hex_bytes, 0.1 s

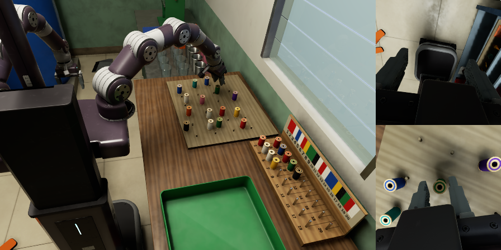R 199 765 1165, 29 91 30, 71 0 -70, 34. L -564 807 1122, 0 100 0, 98 0 22, 94. Base. Camera 862, 3 68 73, 100 -5 0

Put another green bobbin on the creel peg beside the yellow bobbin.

7EE801822800800800A35800800800800800800000800800800
